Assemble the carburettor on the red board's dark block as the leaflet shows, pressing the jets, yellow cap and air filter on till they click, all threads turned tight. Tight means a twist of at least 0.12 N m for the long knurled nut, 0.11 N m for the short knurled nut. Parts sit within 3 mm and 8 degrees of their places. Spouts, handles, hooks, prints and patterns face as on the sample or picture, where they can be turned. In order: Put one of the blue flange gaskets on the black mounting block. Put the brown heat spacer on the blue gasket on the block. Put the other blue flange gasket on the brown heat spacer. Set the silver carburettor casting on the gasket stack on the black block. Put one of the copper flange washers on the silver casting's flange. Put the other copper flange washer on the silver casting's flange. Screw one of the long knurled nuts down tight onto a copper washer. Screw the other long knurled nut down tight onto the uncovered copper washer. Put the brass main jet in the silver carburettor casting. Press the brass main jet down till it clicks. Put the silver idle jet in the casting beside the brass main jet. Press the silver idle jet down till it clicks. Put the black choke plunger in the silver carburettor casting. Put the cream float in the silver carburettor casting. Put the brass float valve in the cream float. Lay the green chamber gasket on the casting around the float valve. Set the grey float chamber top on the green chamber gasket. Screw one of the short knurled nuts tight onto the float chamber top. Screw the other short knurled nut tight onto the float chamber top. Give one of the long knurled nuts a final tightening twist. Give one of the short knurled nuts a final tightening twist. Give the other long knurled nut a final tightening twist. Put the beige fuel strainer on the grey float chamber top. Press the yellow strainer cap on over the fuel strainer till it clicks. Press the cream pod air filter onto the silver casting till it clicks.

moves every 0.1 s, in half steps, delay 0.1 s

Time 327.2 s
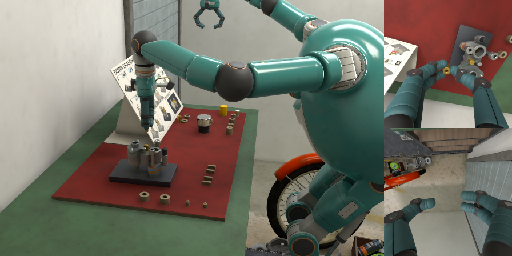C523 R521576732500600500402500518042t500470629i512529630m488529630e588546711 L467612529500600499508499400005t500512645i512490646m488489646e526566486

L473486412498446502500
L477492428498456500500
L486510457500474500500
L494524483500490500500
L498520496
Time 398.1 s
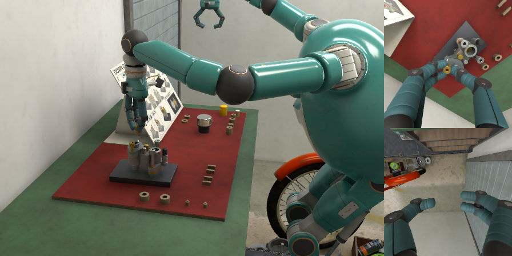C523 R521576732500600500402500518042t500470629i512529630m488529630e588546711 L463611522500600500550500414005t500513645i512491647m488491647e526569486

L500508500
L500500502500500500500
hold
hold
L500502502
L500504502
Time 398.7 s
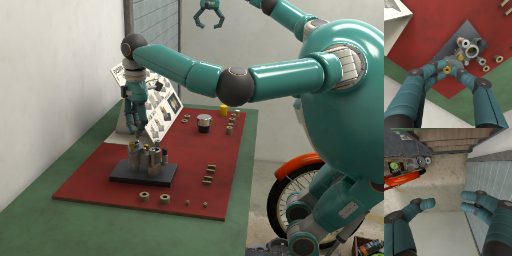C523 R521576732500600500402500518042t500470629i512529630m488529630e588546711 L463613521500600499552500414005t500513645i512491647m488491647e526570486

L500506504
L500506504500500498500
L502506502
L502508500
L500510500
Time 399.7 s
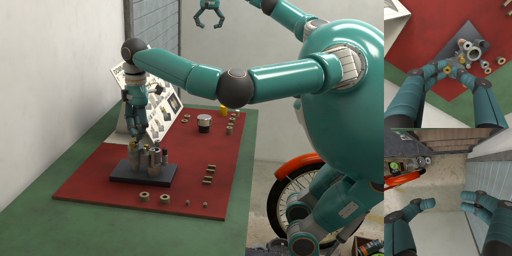C523 R521576732500600500402500518042t500470629i512529630m488529630e588546711 L463616522501600499551499414005t500513646i512491647m488491646e526571486

L500500502
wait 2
L500500502500528500500
L500500502500554500500
L500500500500562500500
L498500500500562500500t500494497m500503499
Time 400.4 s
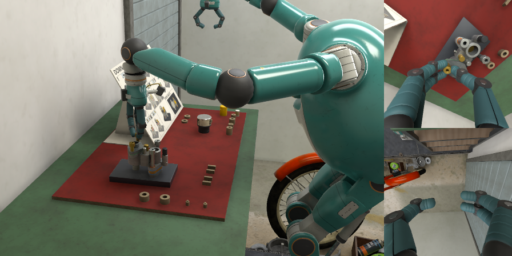C523 R521576732500600500402500518042t500470629i512529630m488529630e588546711 L463616522501600499534499406005t500513646i512491647m488491646e526571486

L498500502500562500500
L500500502500556502500
L500500502500534502500
L500500502500512500500
hold
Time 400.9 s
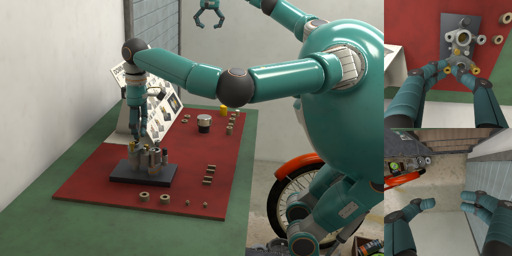C523 R521576732500600500402500518042t500470629i512529630m488529630e588546711 L463616522500600499485499401005t500513645i512491647m488491646e526570486

hold
L500500502500528500500
L500500502500558500500
L498500502500584500500
L498500502500602500500
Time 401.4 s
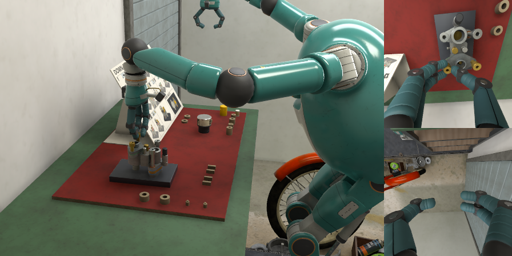C523 R521576732500600500402500518042t500470629i512529630m488529630e588546711 L463616522500600499464499407005t500513645i512491647m488491646e526570486

L498500502500612502500
L500500502500614502500
L500500502500614500500
L500500502500612500500
L500500504500612502500
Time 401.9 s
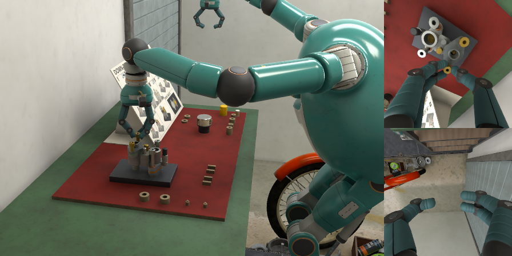C523 R521576732500600500402500518042t500470629i512529630m488529630e588546711 L462616522499600499402499481004t500513645i512491647m488491646e526569485

L500500502500614502500
L500500502500612500500
L500498502500612500500
L500500502500612502500
L502500502500612502500
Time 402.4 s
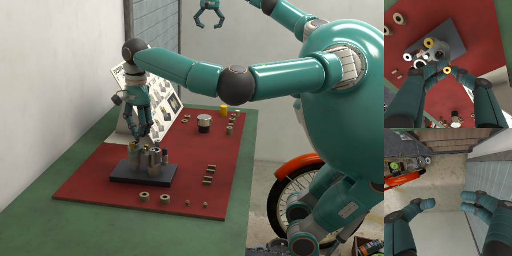C523 R521576732500600500402500518042t500470629i512529630m488529630e588546711 L462616523499600501435499576005t500513645i512490647m488491647e526569485

L502500502500612500500
L500500500500614500500
L500500500500612502500
L502498500500612502500
L500498500500614500500
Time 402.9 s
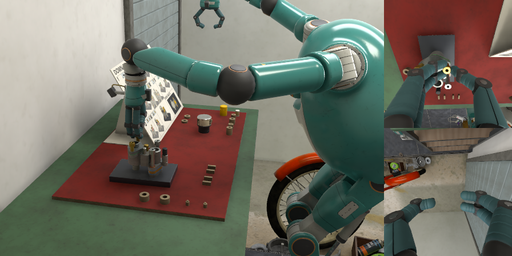C523 R521576732500600500402500518042t500470629i512529630m488529630e588546711 L463616523500600501534499594004t500512645i512490647m488490647e527568485

L500500500500614500500i500506497
L500498500500612502500
L500498500500612502500
L500498500500612500500
L500498500500606500500
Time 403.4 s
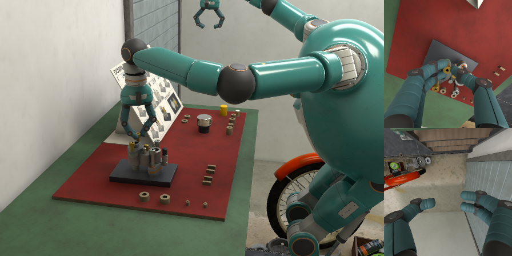C523 R521576732500600500402500518042t500470629i512529630m488529630e588546711 L463616522501600501599499517004t500513645i512491647m488490647e526568485

L500498502500566500500
L500498502500524500500i500504499m500503499
hold
hold
L500500502500496500500t500495498i500503498m500502499
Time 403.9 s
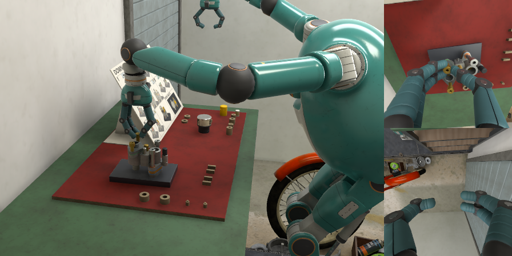C523 R521576732500600500402500518042t500470629i512529630m488529630e588546711 L463616522501600500594499466005t500513645i512491647m488490647e526567486

L500500502500492500500t500498500i500501500m500501500
L500500502500482500500t500501500i500499500m500499500
L498498504500464500500t500502500i500498500m500498500
L498500504500430500500t500503500i500496500m500496500
L498500504500400500500t500504500i500495500m500495500
